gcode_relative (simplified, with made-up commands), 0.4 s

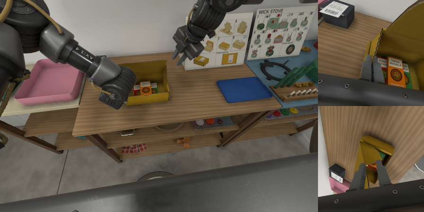R 585 -155 233, 30 26 -92, -78 -48 -40, 25. L 589 104 126, 85 0 -53, 2 -100 2, 2. Base. Head -8 55. Camera 121 -11 569, 57 -8 -82, -14 -99 0

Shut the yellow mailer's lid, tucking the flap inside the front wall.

T1 G91 G1 X16.9 Y5.8 Z37.5 A13.7 B17.4 C-13.0 S24.7
T2 G91 G1 X0.0 Y0.0 Z0.0 A0.0 B0.0 C0.0 S0.3
